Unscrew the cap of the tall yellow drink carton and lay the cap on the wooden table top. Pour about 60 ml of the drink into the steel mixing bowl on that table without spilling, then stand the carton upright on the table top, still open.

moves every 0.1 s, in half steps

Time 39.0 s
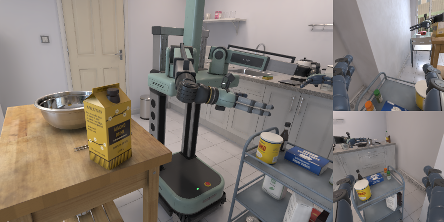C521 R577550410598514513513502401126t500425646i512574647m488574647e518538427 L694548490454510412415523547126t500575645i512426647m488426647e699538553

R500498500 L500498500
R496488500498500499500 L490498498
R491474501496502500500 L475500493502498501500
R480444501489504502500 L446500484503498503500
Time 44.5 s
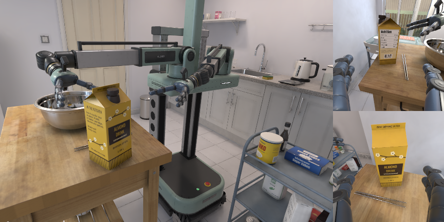C521 R429551410575539446441500419126t500427646i512572647m488572647e404526458 L500556433431523431430500571126t500575645i512426647m488426647e552538498

R548490463500498500500t500504500i500496500m500496500
R572486446t500503501i500498501m500498501
R588484431t500515504i500489503m500489503
R597488425t500504501i500496501m500496501
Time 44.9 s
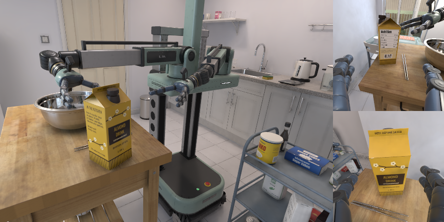C521 R438549402575539447442500419115t500434647i512566648m488566648e412525451 L500556433431523431430500571126t500575645i512426647m488426647e552538498

R589508433t500514502i500489502m500489502
R574534445t500493497i500506498m500506498
R550556463500500500500t500504500i500498500m500498500
R529564479t500490497i500507497m500507497
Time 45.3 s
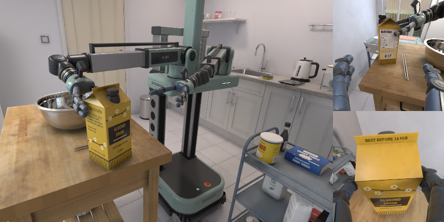C521 R451553392575539447442500418108t500438647i512563648m488563648e423529443 L500556433431523431430500571126t500575645i512426647m488426647e552538498

R516560491t500494498i500504498m500504498
R510548497
R507532498
R505518498
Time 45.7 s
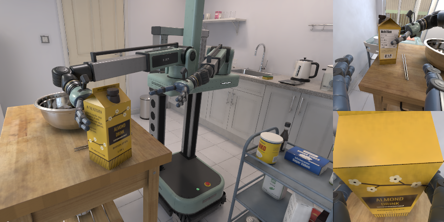C521 R453562391575539447442500418117t500433645i512566647m488566647e424536442 L500556433431523431430500571126t500575645i512426647m488426647e552538498

hold
hold
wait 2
R502498501t500507500i500495500m500495500
hold
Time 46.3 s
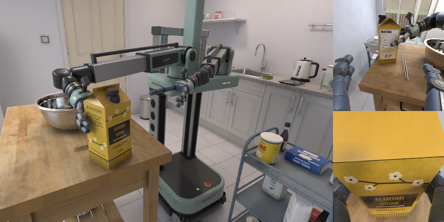C521 R453564391575539447442500418115t500434645i512565647m488565647e425537442 L500556433431523431430500571126t500575645i512426647m488426647e552538498

Rt500505500i500495500m500495500
Rt500502500i500495500m500495500 L504498501
Ri500495500m500495500
Rt500501500i500495500m500495500
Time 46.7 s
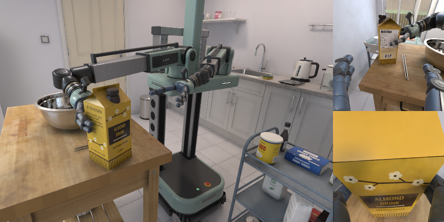C521 R453564391575539447442500418101t500439646i512558646m488558646e425537442 L500556433431523431430500571126t500575645i512426647m488426647e552538498

Rt500503500i500495500m500495500
Rt500503500i500495500m500495500
Rt500504500i500499500m500499500
Rt500504500
Rt500504501i500495501m500494501
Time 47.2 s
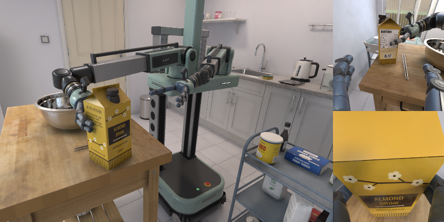C521 R453564391575539447442500418096t500443645i512556646m488556646e425537441 L500556433431523431430500571126t500575645i512426647m488426647e552538498

Rt500518501i500483501m500483501
Rt500531498i500472499m500472499
Rt500536496i500469498m500469498
Rt500536495i500469497m500469497
hold
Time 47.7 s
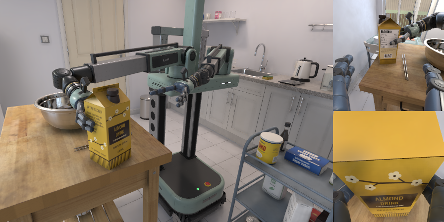C521 R453564391575539447442500418088t500447646i512552647m488552647e425537442 L500556433431523431430500571126t500575645i512426647m488426647e552538498

hold
hold
R502498501
hold
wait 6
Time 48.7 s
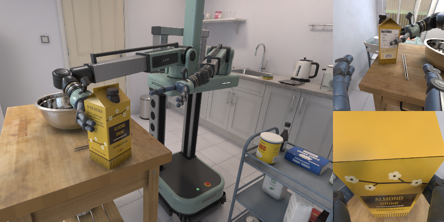C521 R453564391575539447442500418088t500447645i512552647m488552647e424537442 L500556433431523431430500571126t500575645i512426647m488426647e552538498

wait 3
R503500499
R503496499
R503492499
R506482502
R510468508500502500500
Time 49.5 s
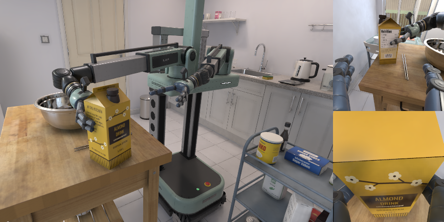C521 R453564391575539447442500418088t500447645i512552647m488552647e424537442 L500556433431523431430500571126t500575645i512426647m488426647e552538498

R523460524500506500500
R541464545500512500500
R557474564500518500500
R565484576500522500500 L502498501
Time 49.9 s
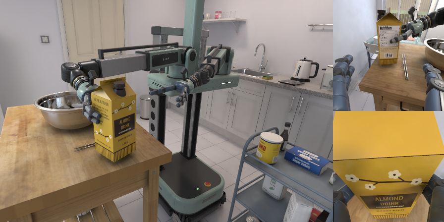C521 R458559396572539443438500422088t500447645i512552647m488552647e432533449 L500556433431523431430500571126t500575645i512426647m488426647e552538498

R564496573498520499500
R554510561498516499500
R538522542498512499500
R521524523
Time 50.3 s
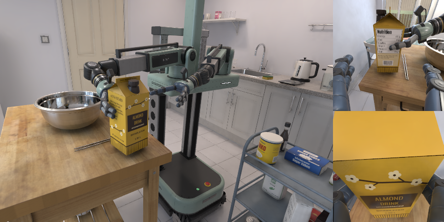C521 R467560406566539435430500429088t500447645i512552647m488552647e444534464 L500556433431523431430500571126t500575645i512426647m488426647e552538498

R509522510
R503514503
R501506503
hold
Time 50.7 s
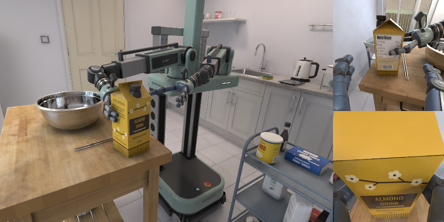C521 R468564407565539434429500430088t500447645i512552647m488552647e446537466 L500556433431523431430500571126t500575645i512426647m488426647e552538498

hold
R504498501
hold
hold
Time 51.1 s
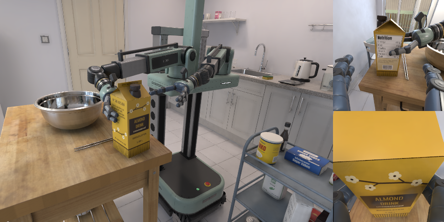C521 R468564408565539434429500430088t500447645i512552647m488552647e446537466 L500556433431523431430500571126t500575645i512426647m488426647e552538498

R504500500t500518500i500485500m500485500
Rt500499500i500499500m500499500
Rt500498500i500502500m500502500
R504498500502500501500t500496500i500503500m500503500
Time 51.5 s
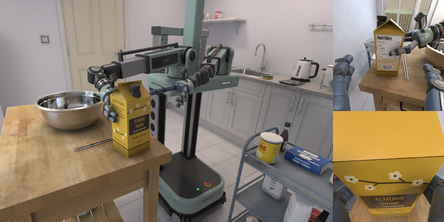C521 R468564408565538434429500430093t500444645i512555646m488555646e446537466 L500556433431523431430500571126t500575645i512426647m488426647e552538498

Rt500491500i500509500m500509500
R502498501t500478499i500517501m500517501
Rt500484500
Rt500493500i500511499m500511499
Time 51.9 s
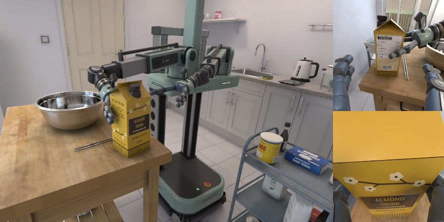C521 R468564408565539435429500430126t500426645i512571647m488571647e446537466 L500556433431523431430500571126t500575645i512426647m488426647e552538498

R502498501t500499500i500503499m500503499
Ri500501500m500501500
hold
hold
hold
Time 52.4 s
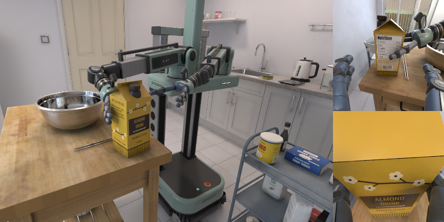C521 R468564408565539435429500430126t500425645i512574647m488574647e446537466 L500556433431523431430500571126t500575645i512426647m488426647e552538498

R502496501
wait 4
R501496503
R498494506
R491490512
R484482520
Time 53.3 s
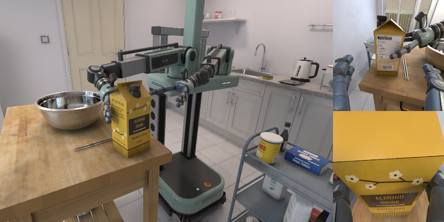C521 R467563408565539435429500430126t500425645i512574647m488574647e445536466 L500556433431523431430500571126t500575645i512426647m488426647e552538498

R474472531
R461462541
R454446549499500502500
R451426552498500506500
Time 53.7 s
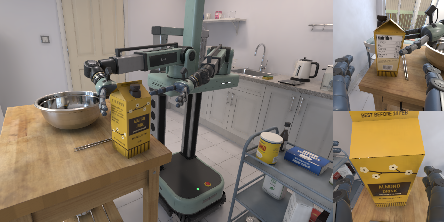C521 R461558414565539435429500430126t500425645i512574647m488574647e441532471 L500556433431523431430500571126t500575645i512426647m488426647e552538498

R462400543495498513500
R480380525492498521500
R500364506490496526500
R510358495492496531500
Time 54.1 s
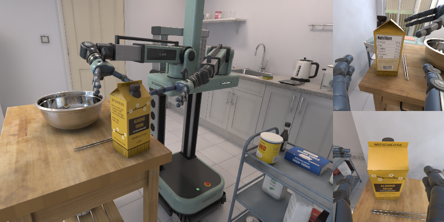C521 R456541419561543434430491429126t500425645i512574647m488574647e438516476 L500556433431523431430500571126t500575645i512426647m488426647e552538498

R518358487498496533500
R523364483506498536500
R528380476516500538500
R534402472522502538500
